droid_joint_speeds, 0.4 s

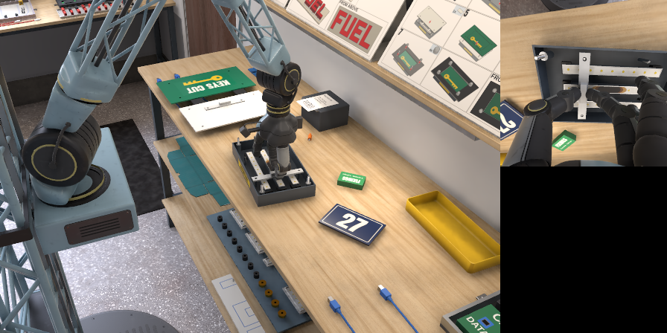R joints 21 28 29 125 -24 32 -59, 576 30 55, 0 1 -100, 11 99 1, 6, tips 0 -17 175, 30 98 175, 0 13 177, -30 98 175. Torso joints 487. Camera 98 -1019 869, 29 77 -57, 93 -37 -2

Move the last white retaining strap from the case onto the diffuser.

[0.04, -0.14, 0.14, -0.05, 0.14, 0.20, -0.09, 1.00, 0.000, 0.000, 0.000, 0.000, -0.011, 0.003, 0.000, 0.000, 0.000, 0.000, -0.011, 0.005, 0.000]
